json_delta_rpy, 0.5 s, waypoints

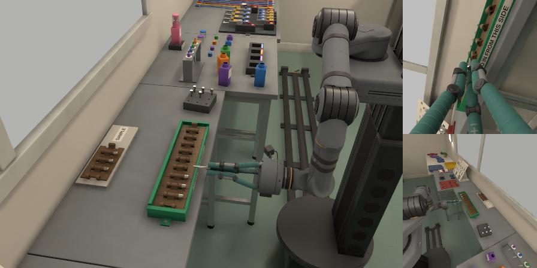R 484 392 42, 100 0 0, 0 -87 -49, 10. Base. Camera 380 1144 721, 14 -79 -59, -98 -18 0

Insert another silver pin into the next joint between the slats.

{"arm": {"position": {"x": 3.7, "y": 0.2, "z": -7.2}, "rotation": {"roll": 0.0, "pitch": -0.2, "yaw": 1.0}, "grip": 0.00}}
